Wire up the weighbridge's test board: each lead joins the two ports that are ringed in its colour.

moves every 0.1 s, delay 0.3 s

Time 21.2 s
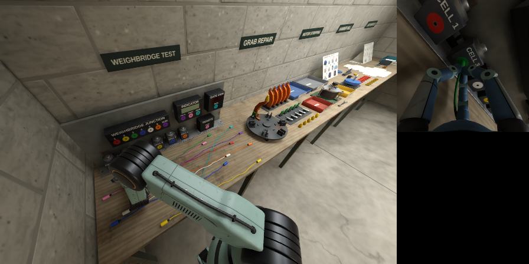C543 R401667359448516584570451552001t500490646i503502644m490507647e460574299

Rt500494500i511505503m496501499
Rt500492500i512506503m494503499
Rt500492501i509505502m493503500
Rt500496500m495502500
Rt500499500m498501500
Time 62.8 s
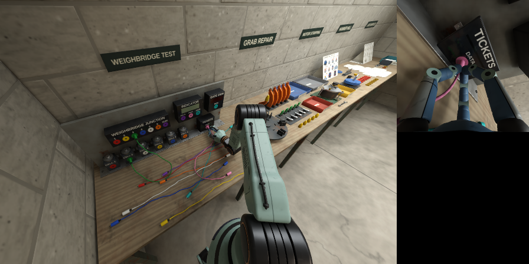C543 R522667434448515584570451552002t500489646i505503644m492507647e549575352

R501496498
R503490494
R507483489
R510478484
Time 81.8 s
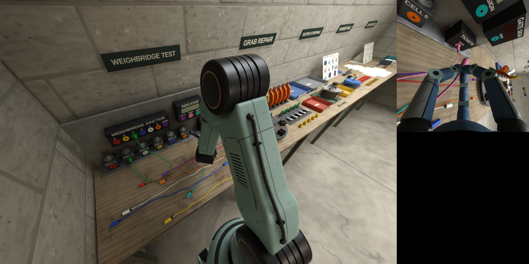C543 R511635392502542591587454519002t500491647i506503645m492507647e520524312

R494484507499481500500
R493487509499482500500
R491491514499484500500
R488495519500488500500
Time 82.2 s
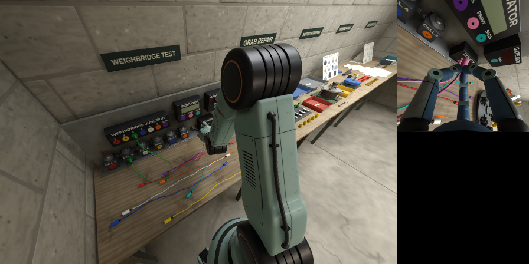C543 R507629396480543588579455541002t500491647i506503645m492507647e527521310

R487497522500491499500
R488500519500494500500
R491500514500497500500
R495501508
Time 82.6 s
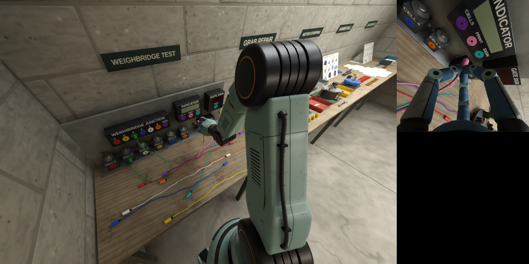C543 R502625401460544580568455558002t500491647i506503645m492507647e532520310

hold
hold
hold
R497500504
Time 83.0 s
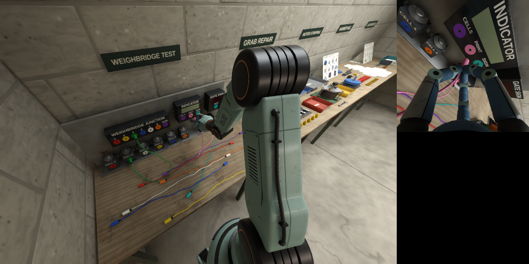C543 R498625408456545578564455562002t500491647i506503645m492507647e531523313

R493501508499500500500
R491501511
R491501511499501500500
R493500511
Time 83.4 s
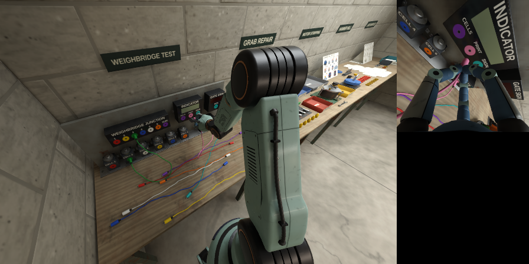C543 R498625409456545578564455562002t500491647i506503645m492507647e531523314

R494500509
R495500508
R496500507
R497500504
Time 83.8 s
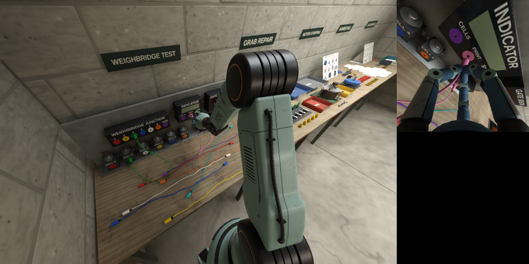C543 R494626414457546578565456562002t500491647i506503645m492507647e529525316

hold
hold
hold
hold
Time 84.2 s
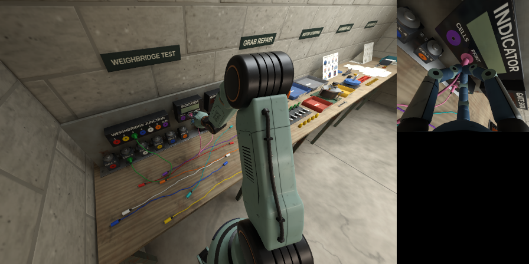C543 R493626416457546578565456562002t500491647i506503645m492507647e528526317

R498501503506499503500t500506497i495497498m507494496
R498502503513498507500
R498503504516497509500m508493495
R498502505516497509500t500507497i495497497m509493495
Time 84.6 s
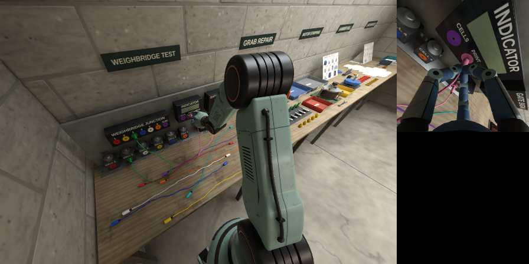C543 R493626416456543579565455561002t500491647i505503645m491507647e528527318

R497502505516498509500i495497497m510493494
R496502506515498509500t500507497
R494502509510498506500
R493501511
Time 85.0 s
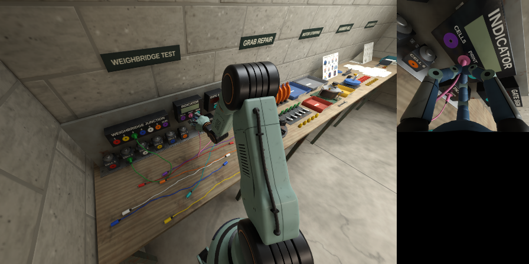C543 R492626416450522584569451554001t500491647i504503645m490507648e528532325

R492499512
R491499515
R491500515
hold
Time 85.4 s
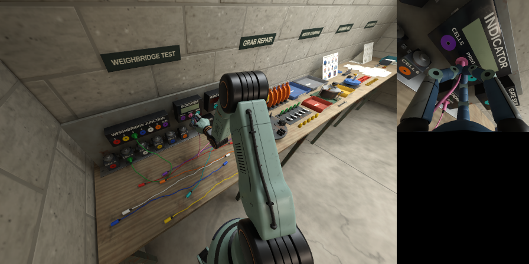C542 R492626417448510585571451550001t500492646i504503645m490508647e527539333

R494500511
R496500507
R498500504
R500500502
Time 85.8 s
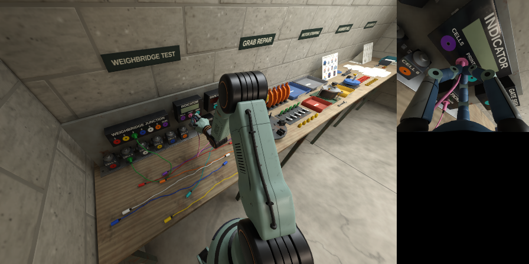C542 R491626418448510585571451550001t500492646i504503645m490508647e527540333

R500500500
R501500499501500500500
hold
Rt500506497i497497498m509493495
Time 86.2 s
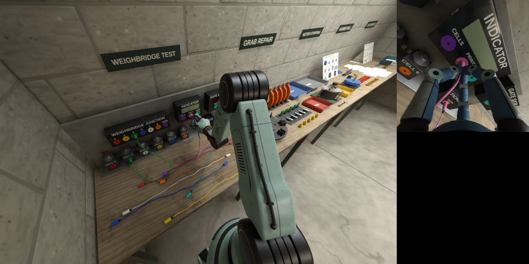C543 R492626416447509585571450550001t500491647i504503645m490508647e528539332

Rt500504498i499499499m506494496
Ri500499500m506494497
Rm506495497
Rt500500499i503501501m502497498
Rt500492499i509505501m495501498
Rt500488500i514507501m491504499
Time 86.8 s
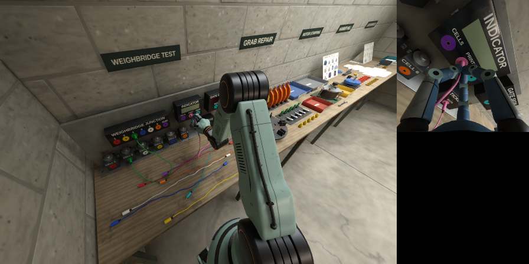C543 R493626416447509585571450549002t500491647i505503645m490507648e528539332

Rt500488500i512507501m490504500
Rt500493501
Rt500498500m497501500
hold
R501499499
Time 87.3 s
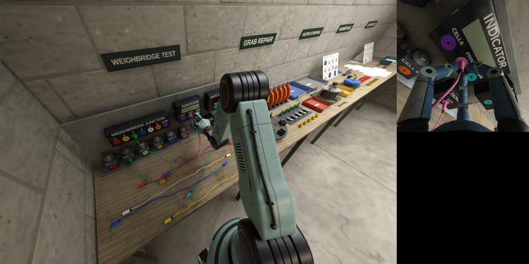C543 R493626416447509585571450549025t500478647i517510646m482510647e528539332

R502494496
R505487492
R508479485
R509475478499499500500
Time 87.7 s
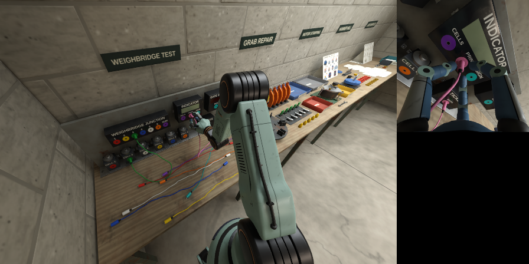C543 R493626415447509585571450549028t500478647i519511647m481511647e529538331

R503475469497495498500
R495477460496490497500
R487481454495487496500
R482485451494484494500
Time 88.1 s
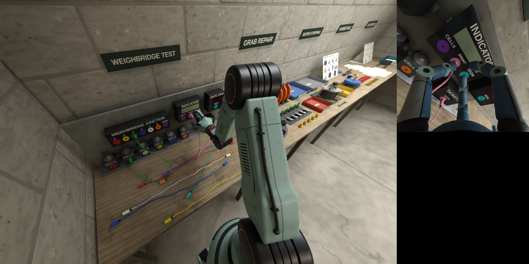C543 R496618410447509584571450550028t500478647i519511647m481511646e531531324

R478491452494483494500
R476498454494482494500
R474506458495481494500
R471513461495481494500
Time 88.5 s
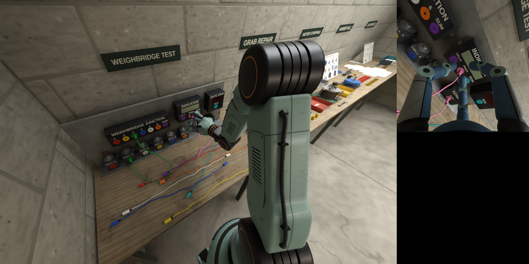C543 R490609388432520571555451567028t500478647i519511647m481511646e534517304

R469521465496481495500
R468527467497480495500
R467530469498480495500
R467532469498480495500
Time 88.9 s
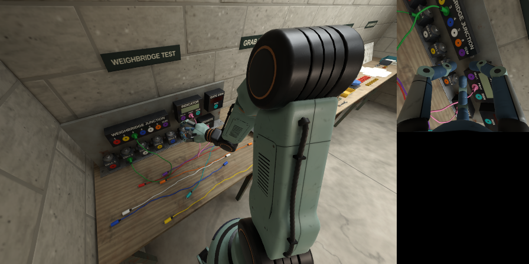C543 R480612371420530552535452581028t500478647i519511647m481511646e533515300

R467532470498481495500
R467532471498481495500
R468532472499481494500
R468532474500481494500
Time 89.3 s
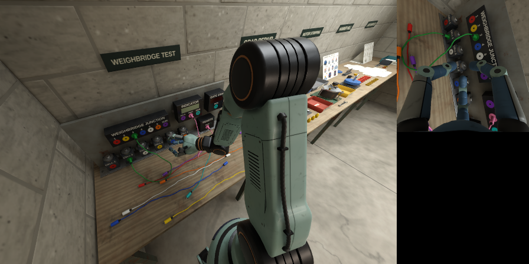C543 R465624356411537526507453588028t500478647i519511647m481511646e528520308

R469533479500481494500
R472534485500482494500
R475536492501483494500
R476538496501483493500
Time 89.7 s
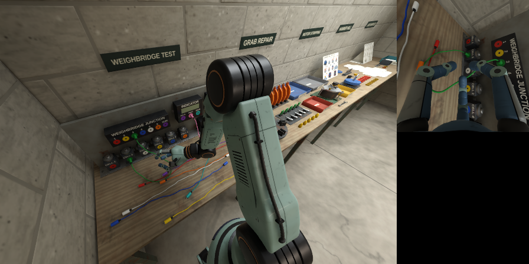C543 R450640342411546497474455586028t500478647i519511647m481511646e515531318

R480537496501486494500
R485534493501490496500
R489527492501493497500
R492520493501496498500
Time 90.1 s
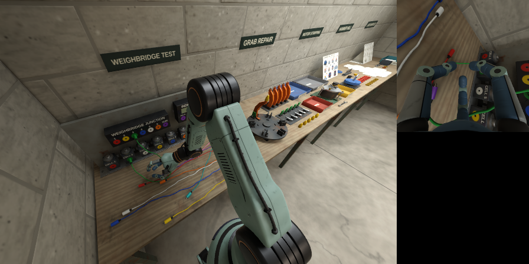C543 R440654338418553478452458577028t500478647i519511647m481511646e507540324

R496511496501498499500
hold
hold
hold
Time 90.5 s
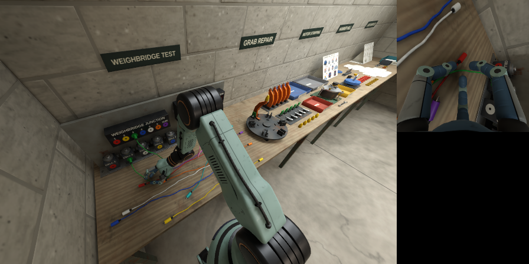C543 R435667334424557469441459570028t500478647i519511647m481511646e500550328

hold
R493501497
R486503495
R481504493500499500500
R480505493
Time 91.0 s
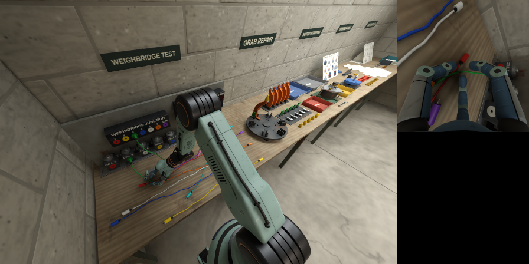C543 R435668334424557469441459569028t500478647i519511647m481511646e499550328

R483509493
R487512495
R492512497
R497511498
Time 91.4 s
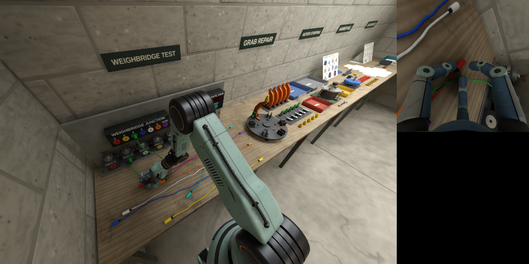C543 R428669332424557468440459569028t500478647i519511647m481511646e495552326

Rm496500502
R498507500t500496502m494498502
Rt500495502m493497502
Rt500494503m492497503
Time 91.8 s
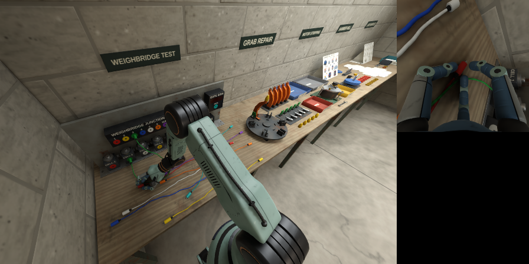C543 R424673330424557469440459569025t500481645i519511647m485513645e491556327

Rt500500502i495497500m498495502
Rt500501502m499495502
Rt500502502m500495501
Rt500502502i496497500m500494501
Rt500499501i496498499m499495500
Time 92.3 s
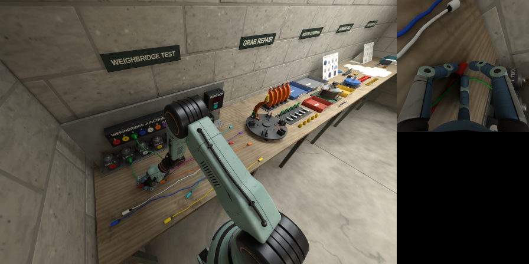C543 R424673330424557469441459569021t500483645i517510647m486513646e491556327

Rt500503498i492495496m504492497
Rt500506497i488493494m508489495
Rm508489495
Rt500506498
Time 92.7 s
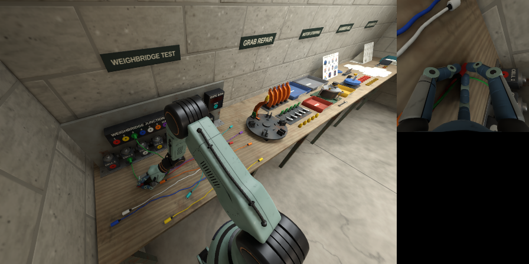C543 R424673330424557469441459569013t500487646i513508647m489512646e491556327

R498502499499500502500
R496501499498500505500
R494500498497500506500
R493499497497500507500
